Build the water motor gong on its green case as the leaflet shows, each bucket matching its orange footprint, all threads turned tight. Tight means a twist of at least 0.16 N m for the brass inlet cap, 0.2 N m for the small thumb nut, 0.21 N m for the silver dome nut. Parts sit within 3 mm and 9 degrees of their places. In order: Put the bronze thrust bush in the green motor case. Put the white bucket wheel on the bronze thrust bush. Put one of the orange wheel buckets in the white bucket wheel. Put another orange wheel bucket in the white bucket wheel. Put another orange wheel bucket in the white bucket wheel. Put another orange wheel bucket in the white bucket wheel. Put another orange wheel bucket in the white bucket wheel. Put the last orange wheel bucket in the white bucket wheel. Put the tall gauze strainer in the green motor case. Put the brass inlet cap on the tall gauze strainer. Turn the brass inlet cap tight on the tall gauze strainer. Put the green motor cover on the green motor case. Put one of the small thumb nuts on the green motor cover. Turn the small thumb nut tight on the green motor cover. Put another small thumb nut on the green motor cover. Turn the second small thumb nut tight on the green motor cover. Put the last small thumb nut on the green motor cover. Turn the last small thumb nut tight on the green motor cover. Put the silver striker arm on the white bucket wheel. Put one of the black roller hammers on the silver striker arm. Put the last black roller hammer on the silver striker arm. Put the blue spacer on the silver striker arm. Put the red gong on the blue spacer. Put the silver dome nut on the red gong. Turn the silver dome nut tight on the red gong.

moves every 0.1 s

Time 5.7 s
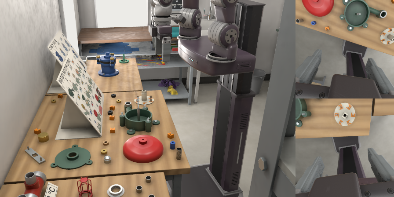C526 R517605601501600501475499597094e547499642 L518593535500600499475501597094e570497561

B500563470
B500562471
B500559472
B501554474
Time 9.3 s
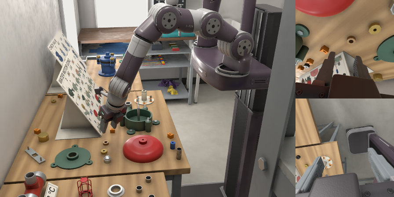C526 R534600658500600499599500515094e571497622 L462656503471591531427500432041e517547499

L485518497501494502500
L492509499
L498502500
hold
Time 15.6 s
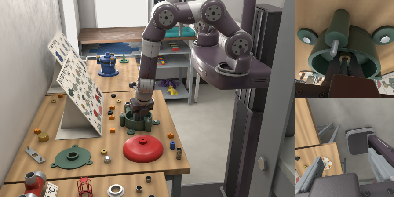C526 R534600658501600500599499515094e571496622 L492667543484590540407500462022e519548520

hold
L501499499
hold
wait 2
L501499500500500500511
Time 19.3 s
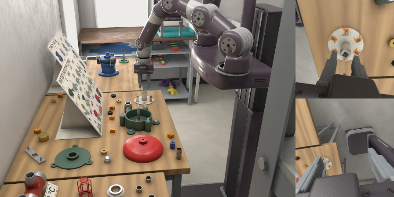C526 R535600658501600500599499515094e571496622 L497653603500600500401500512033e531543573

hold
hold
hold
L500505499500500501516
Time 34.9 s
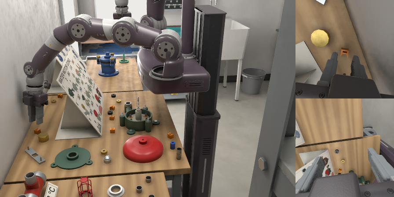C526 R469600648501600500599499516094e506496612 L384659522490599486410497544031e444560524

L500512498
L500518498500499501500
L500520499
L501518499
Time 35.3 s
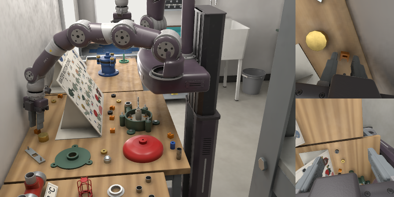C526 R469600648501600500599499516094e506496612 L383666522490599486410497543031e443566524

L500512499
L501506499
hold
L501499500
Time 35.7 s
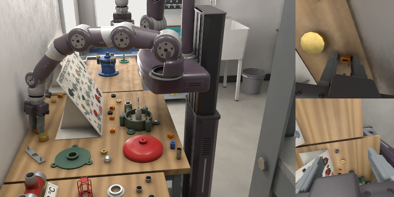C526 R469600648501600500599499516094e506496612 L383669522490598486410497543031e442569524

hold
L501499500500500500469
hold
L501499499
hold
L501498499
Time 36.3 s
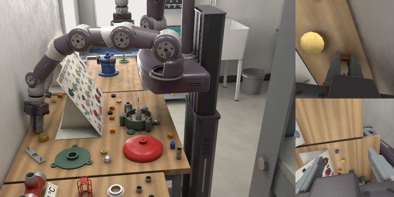C526 R469600648501600500599499516094e506496612 L383669522490598486410497543019e442569524

L503493496
L504486491501500499500
L506482486
L507481481502500499500
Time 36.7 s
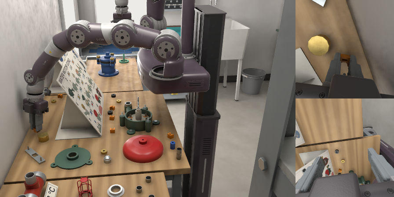C526 R469600648501600500599499516094e506496612 L384665519490599487410497543019e443564522

R501499499 L507481476502500498500
L508483473502500498500
L509486469502500498500
L510488466502501498500
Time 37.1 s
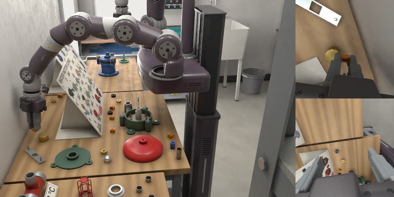C526 R469600648501600500599499516094e506496612 L387658507493599490410497543019e444556514

L510490465503500498500
L510491464503500498500
L511494465502500498500
L511495466502500498500
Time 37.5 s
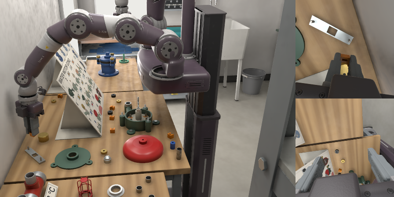C526 R469600648501600500599499516094e506496612 L392655492495600494410498544019e446552503

L511496467502500498500
L510497470502500498500
L510498472
L511498475501500499500
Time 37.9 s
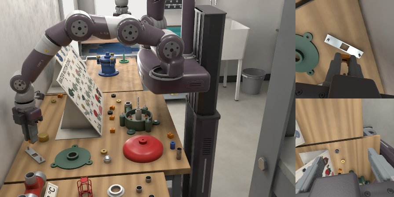C526 R469600648501600500599499516094e506496612 L396654479498600497410499544019e448551494

L510498479501500499500
L508499482501500499500
L506499486
L505499492
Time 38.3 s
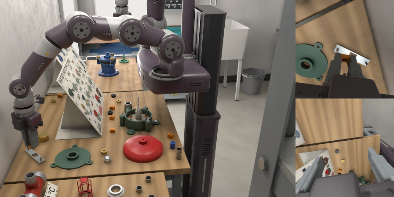C526 R469600648501600500599499516094e506496612 L399653471499600499410500544019e450552489

L503499496
hold
hold
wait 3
L501499501
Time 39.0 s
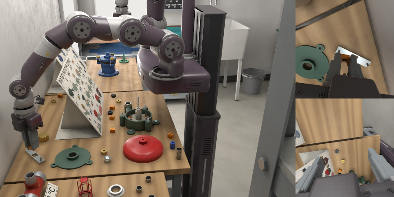C526 R469600648501600500599499516094e506496612 L400654470499600499410500544019e450551489

hold
hold
hold
B497501500
B489503500
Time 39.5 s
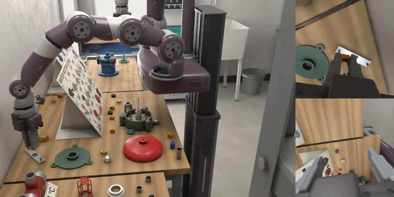C526 R469600648501600500599499516094e506496612 L400654470499600499410500544019e450551489

B478507500
L504497500 B466510500
B455513500
B448516500
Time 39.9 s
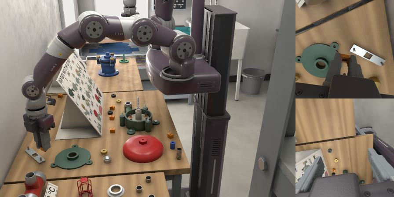C526 R483600646501600500599499516094e520496609 L414653468500600499410500544019e464550487

B442518499
B439518499
B439518500
B439518500
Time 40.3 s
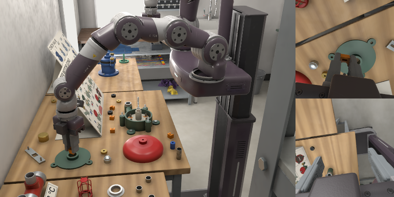C526 R510600641501600500599499516094e546496605 L441653463499600499410500544019e491551482

B444517500
B450515500
B457513500
B468510500
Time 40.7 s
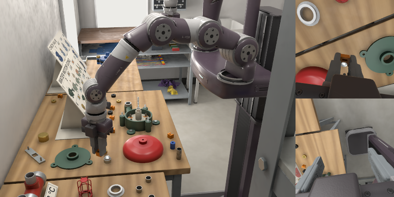C526 R533600637500600500599500516094e569496602 L464653459499600499410499544019e513552478

L498501501500500499500 B479507500
B491503500
L497501501
hold
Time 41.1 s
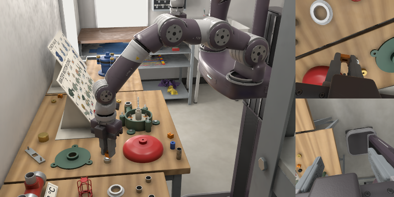C526 R539600636500600501599500516094e575496600 L469653458500600499410500544019e519552477

hold
hold
hold
hold
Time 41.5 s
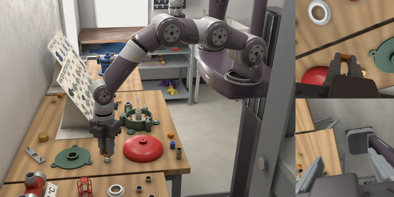C526 R538600636500600500599499516094e575496600 L469653459500600499410500544019e519551477

hold
hold
hold
L503496511500501500500
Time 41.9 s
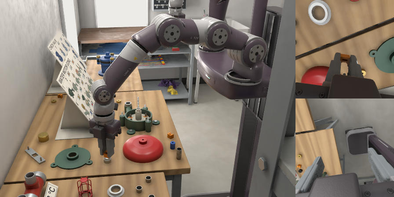C526 R538600636501600500599499516094e575496600 L469654459500600499410500544019e519552477

L505495524499504501500
L505498537498512502500
L506503547497519503500
L506507552497525504500
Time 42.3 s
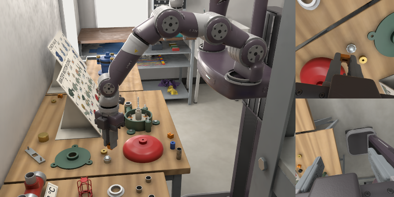C526 R538600636501600500599499516094e575496600 L470653473497600496418500558019e519546487

L506509553497529505500
L506511554497530505500
L505513553498529506500
L505515548499524505500
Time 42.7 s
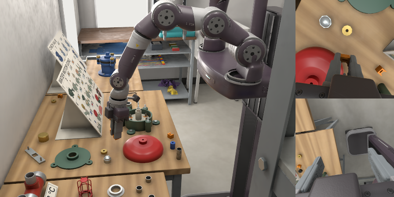C526 R538600636501600500599499516094e575496600 L472658496487599494450498587019e518544501

L505515541500517504500
L504514529500510502500
L503513518
L502510508500501501500
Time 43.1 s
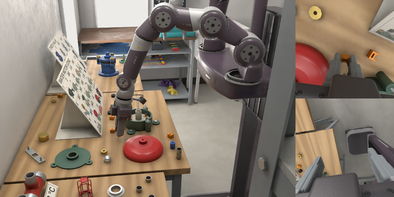C526 R538600637501600500599499516094e575496600 L473665510483599496466498594019e518548509

L501506502
L501505500
L501506499
L501506499
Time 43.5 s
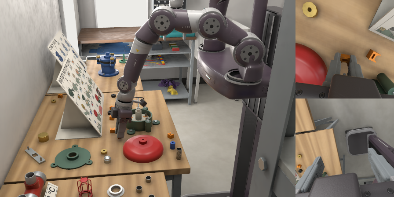C526 R538600636501600500599499516094e575496600 L473668511482598496466498594019e517551510

L501505499
L501503499
L501501499
hold
hold
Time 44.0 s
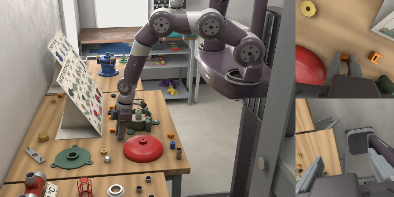C526 R538600637501600500599499516094e575496600 L473670511482598496466497594019e516552510

L501500500
hold
L501500500500500500515
hold
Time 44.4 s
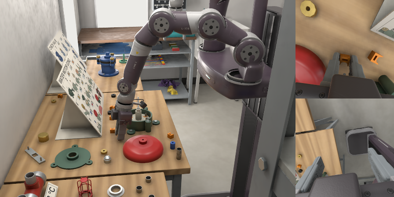C526 R538600636501600500599499516094e575496600 L473670511482598496466498594034e517552510

hold
hold
L501498499
L501491499501498500500
L501484499501495499500
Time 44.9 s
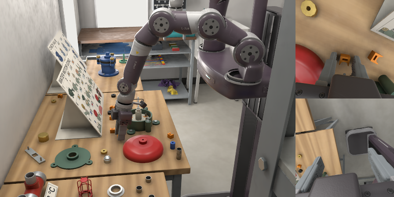C526 R538600636501600500599499516094e575496600 L473668511483598497465497594034e517551510

L502485499500485498500
L502491500501474497500
L502494500502465497500
L501494500502460497500
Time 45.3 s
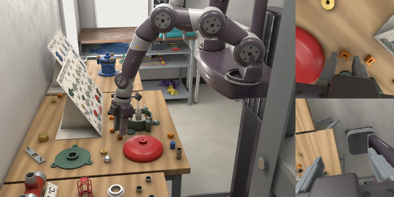C526 R538600636501600500599499516094e575496600 L473664511488599493435497576034e518549511

L502494500503458497500
L502495501504457497500
L501494501504457498500
L501494501504458498500
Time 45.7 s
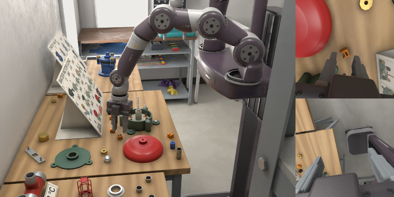C526 R538600636501600500599499516094e575496600 L474662511497600494402498521034e517549511

L500494501504463499500
L500495501504468500500
L499495501503476500500
L499495501502483500500
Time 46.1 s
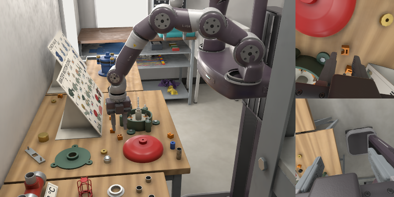C526 R538600636501600500599499516094e575496600 L473660512500600498404499474034e517549509

L500497501501491500500
hold
L501499500
hold
L501500500
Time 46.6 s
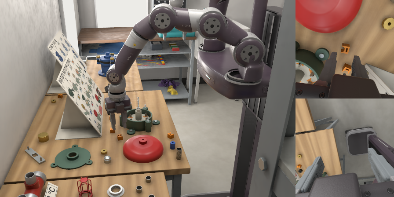C526 R538600636501600500599499516094e575496600 L473659512500600499406500466034e517548509

L501505499
L501512498
L501517498
L501519498500500501500
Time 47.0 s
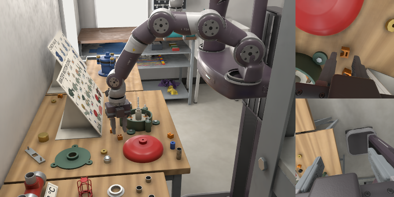C526 R538600636501600500599499516094e575496600 L473665512500600499406500466034e516552509

L501517499
L501512500
L501506500
hold
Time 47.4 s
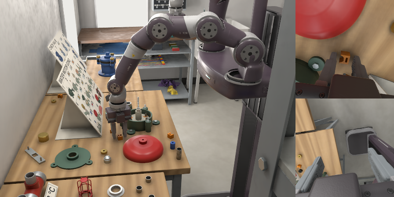C526 R538600636501600500599499516094e575496600 L473670512499600499406499466034e515557509

hold
L501499499500501500466
hold
L501499499500500500500
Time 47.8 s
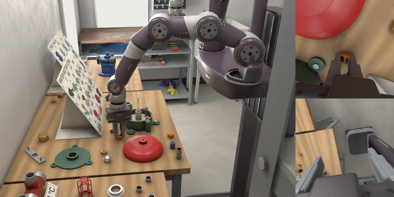C526 R538600636501600500599499516094e575496600 L473670512499600499406499467018e515557509

hold
L502497500
L502488501
L504477503500502500500
L511467509500505500500
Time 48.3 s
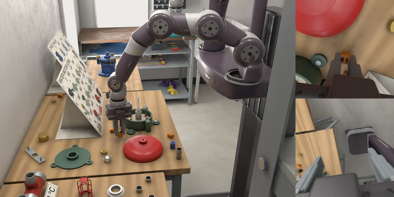C526 R538600636501600500599499516094e575496600 L473665512499600499405499468018e516552509

L519463517500508500500
L528469526500510500500
L536479532500511499500
L536492532500509499500
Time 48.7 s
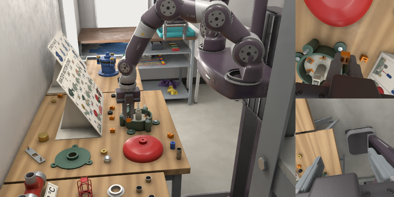C526 R538600636501600500599499516094e575496600 L484652522498600499402498481018e524538516

L531502529500507499500
L522509520500505499500
L514511511
L507508504
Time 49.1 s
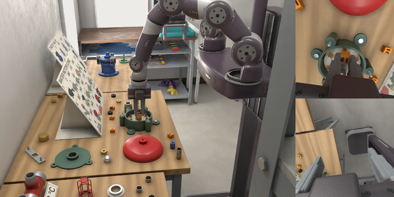C526 R538600637501600500599499516094e575496600 L494655532499600499401499488018e527537523

L503503501
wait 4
L501499499
hold
hold
L501500499
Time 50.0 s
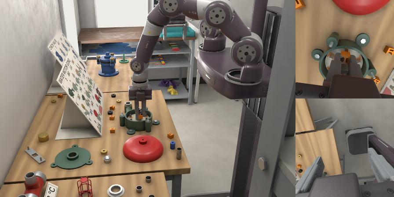C526 R538600637501600500599499516094e575496600 L494656532499600499401499488018e527538523

L500502500501501500500
L500505500
L501508499
L501509499
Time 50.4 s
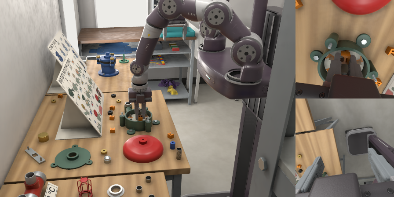C526 R538600637501600500599499516094e575496600 L494659532499600500401499489018e526540523

L501509499
L501509499
L501508499
L501505499
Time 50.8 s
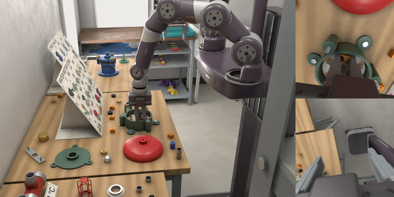C526 R538600637501600500599499516094e575496600 L494663532499600500401499489018e524543523

hold
L501500499
hold
L501500499500500500510
L501500499500500500505
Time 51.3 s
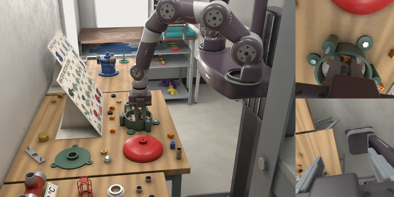C526 R538600637501600500599499516094e575496600 L493663533499600500401499489028e524544524

hold
hold
hold
hold
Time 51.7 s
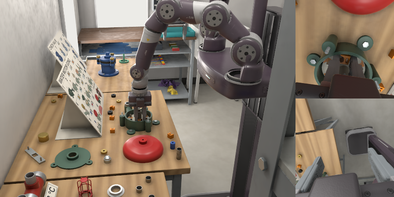C526 R538600637501600500599499516094e575496600 L494663532499600500401499489023e524544524

L501497499
L500487499500502500500
L499476499500506501500
L496474498500518500500
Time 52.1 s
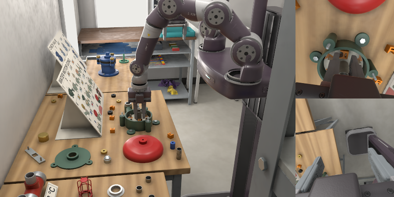C526 R538600637501600500599499516094e575496600 L493657532498600500400498496023e526540523

L492477497500531500500
L490482496500540500500
L490486496500544500500
L490489497500545500500
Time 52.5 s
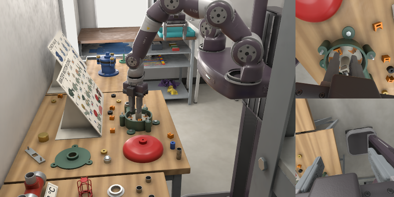C526 R538600637501600500599499516094e575496600 L489650531498600500415499553023e527535521

L490491498500546500500
L492493497500546500500
L491493497500547500500
L491493496500546500500
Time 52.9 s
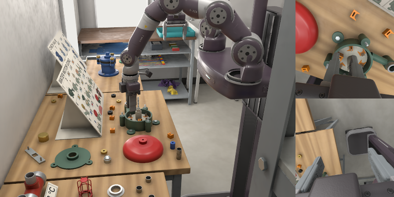C526 R538600637501600500599499516094e575496600 L484647530499600501468499595023e526535519

L490493496500546500500
L490494497500546500500
L491495497500546500500
L490495496500546500500
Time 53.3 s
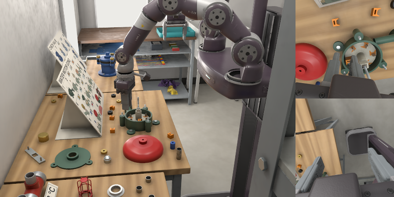C526 R538600637501600500599499516094e575496600 L480644529500600501535499594023e525536518

L489496496500546500500
L490498496500547500500
L490498496501546501500
L489499496501545501500
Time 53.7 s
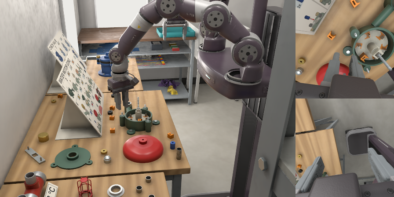C526 R538600637501600500599499516094e575496600 L475644527501600501587499550023e523538517

L489500496500546501500
L490501496500546501500
L490502497500546501500
L490504497500547501500
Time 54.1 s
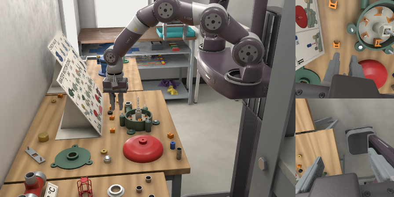C526 R538600637501600500599499516094e575496600 L470645526501600500599499484023e521541516

L491505497500546501500
L492507497500546500500
L493508497500545501500
L493510497501546501500
